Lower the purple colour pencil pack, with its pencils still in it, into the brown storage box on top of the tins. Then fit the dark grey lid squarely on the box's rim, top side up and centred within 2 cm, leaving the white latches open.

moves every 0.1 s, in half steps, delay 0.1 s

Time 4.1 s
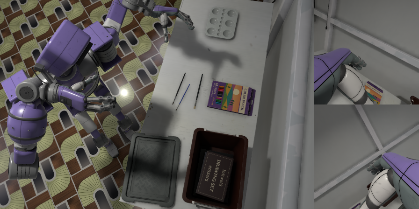C566 R438694353576540552560491420096t515488623i521606624m504606625r487607622e362729299 L501724428539559430412503453096t515512623i521394624m504394625r487393622e437742507

hold
Lm500502500
Li498500500m500519499r500511501
Li496500500m500544485r500542494
Li495500500m502556462r502564467
Li496500500m502543456r503553448
Lm502520467r503526454
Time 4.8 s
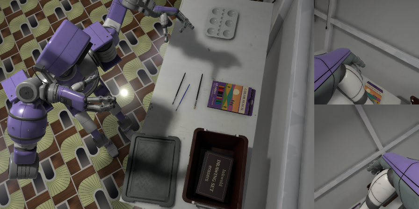C566 R438694353576540552560491420096t515488623i521606624m504606625r487607622e362729299 L501724428539559430412503453074t515512623i516395624m505451593r489456593e437742507

Lr501505476
Lm500502493r500500491
Li500503501m500500495
L504504499502502499500t500494501i500511501r500499497
L509508497506502498500t500489502i500516500
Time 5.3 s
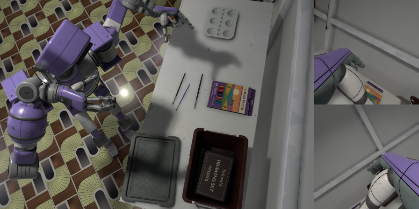C566 R438694353576540552560491420096t515488623i521606624m504606625r487607622e362729299 L501725428539560430411503454068t515511623i515399625m506457575r490460567e437742507

L519516494509506495500t500488501i500514496
L528528488512510492500t500489500i500512489
L538538487518512490500t500490494i501511484
L547546484523514488500t500489487i500504492
L552554478525514485500t500488483i500503492
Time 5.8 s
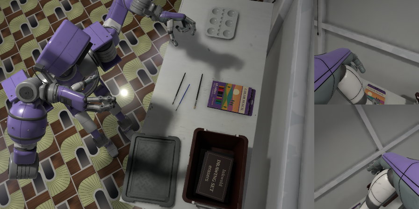C566 R438694353576540552559491420096t515488623i521606624m504606625r487607622e362729299 L510733425537567435408517464038t516492620i516421611m506456574r490460566e439744506

L553562476526516485500t501490494i500504498
L550570473528518484500t500487501i502514493m500500497r500500498
L545574470528518484500t500499497i500500499m501500500r500501500
L536572469526516485500m500500501r500500501e528504490
L527568468526516485500r500500501
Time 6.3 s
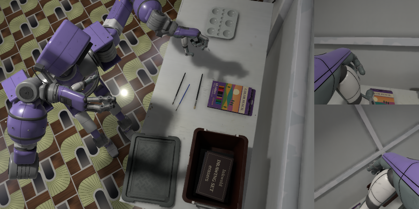C566 R438694353576540552559491420096t515488623i521606624m504606625r487607622e362729299 L523753418538576448408536486026t516482609i516425607m506457574r490460566e446744504

L517558469526516483500
L508550468526518485500
L504546469525516485500
L503546472523516486500
L504554473521514489500
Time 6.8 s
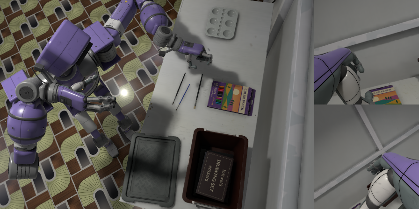C566 R438694353576540552559491420096t515488623i521606624m504606625r487607622e362729299 L525767410542581460414550511030t516484607i516422608m506456574r490460566e453743501

L507562478520512489500
L509566482516510492500
L508566487513508494500
L508552493509504495500
L506536494505504496500
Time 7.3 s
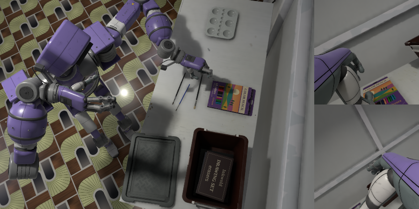C566 R438694353576540552559491420096t515488623i521606624m504606625r487607622e362729299 L528784406546583468420554526030t516484607i516422608m506456574r490460566e459744497

L503520497504502499500
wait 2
L500500500
hold
L502502499
L504506499501500504500
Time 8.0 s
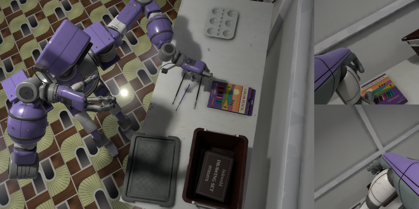C566 R438694353576540552559491420096t515488623i521606624m504606625r487607622e362729299 L528787405546583469420554527030t516484607i516422608m506456574r490460566e461745497

L510512499503502508500
L516522497504502513500
L522534497508502518500
L530544494510504524500e530502477
L535552492512504528500
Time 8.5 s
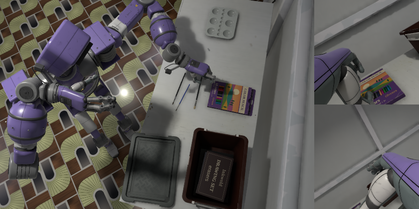C566 R438694353576540552559491420096t515488623i521606624m504606625r487607622e362729299 L532793405535590473415543531030t516484607i516422608m506456574r490460566e466744493

L537552492512504530500
L536552494513504527500
L530546494510502524500
L521536495508502518500
L516524497506502513500
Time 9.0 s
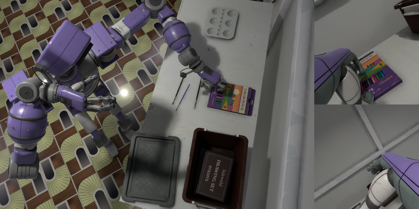C566 R438694353576540552559491420096t515488623i521606624m504606625r487607622e362729299 L540807403510598482409516537030t516484607i516422608m506456574r490460566e476745483

L510516499503500509500
L506508498501500504500
L502502499
hold
hold
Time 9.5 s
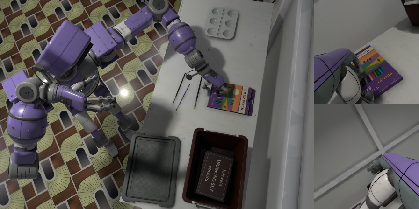C566 R438694353576540552559491420096t515488623i521606624m504606625r487607622e362729299 L542810403505599485408511538030t516484607i516422608m506456574r490460566e478746481

L501508502501500502500
L501516502501500504500
L502526499502500506500
L502532499
L500530500501502504500
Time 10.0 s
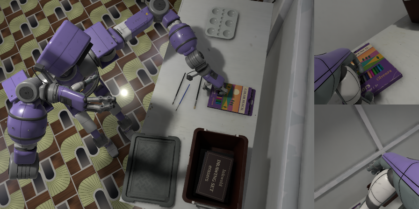C566 R438694353576540552559491420096t515488623i521606624m504606625r487607622e362729299 L542814403502599486408508538030t516484607i516422608m506456574r490460566e479747480

L501522502
L500514500
L500510500
hold
hold
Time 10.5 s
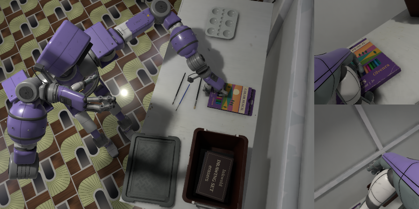C566 R438694353576540552559490420096t515488623i521606624m504606625r487607622e362729299 L542818403501599486408507539030t516484607i516422606m506456574r490460566e480747479

L498508501t500498499i500502501
Lt500496499i500504501
hold
Lt501495500
Lt500501500i500504501
Lt500501500i500504502
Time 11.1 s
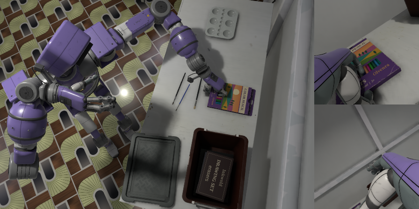C566 R438694353576540552559491420096t515488623i521606624m504606625r487607622e362729299 L542818403502599485408507539024t516481607i517426606m506456574r490460566e480747479

hold
Li500504502
Li500503502
Li500504502
Li500504502
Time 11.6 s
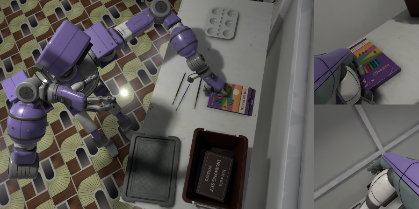C566 R438694353576540552559491420096t515488623i521606624m504606625r487607622e362729299 L542818403502599485408507539023t516482607i517432606m506456574r490460566e480747479

Li500499501
Lt500495499i500502500m500500499r500500499
Li500501500m500500497r500500498
Li500503500r500500497
Lt500496499m500500497
Li500505500m500500498r500499498
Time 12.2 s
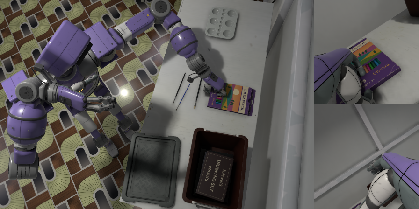C566 R438694353576540552559490420096t515488623i521606624m504606625r487607622e362729299 L542818403501599486408507539020t516480607i517432606m506456571r490460563e480747479

Lt501496498i501506499m500500498r500499498
Lt500495498m500500498
hold
Lt500494498i501508499m500500498r500500498
L501508497502500499500
L501506497501498496500t500493497i501509498
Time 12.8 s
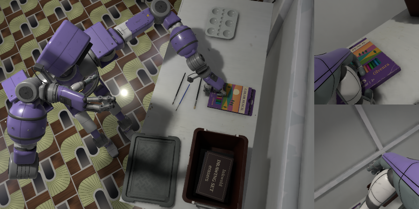C566 R438694353576540552559490420096t515488623i521606624m504606625r487607622e362729299 L542818403501599486408507539020t517479607i518432606m506456568r490459561e480747479

L499502498497498492500
L500496500493498485500t500492496i501510497m500499499r500500499
L499490498490498478500
L497482499488496472500t500494497i502509496m500500499
L496476499485496469500t500499498i501506497
